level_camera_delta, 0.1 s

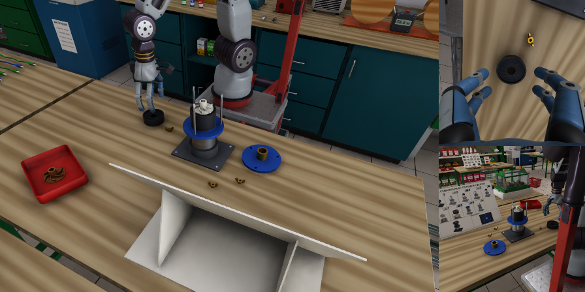R -219 521 820, 0 100 0, -14 0 -99, 77, tips 18 -47 147, 18 46 147, -18 46 147, -18 -46 147. Base. Camera 611, 2 66 75, 100 -3 0

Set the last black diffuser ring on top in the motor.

R497534502500504500501t500500500i500500500m500500500r500500500 B500500500
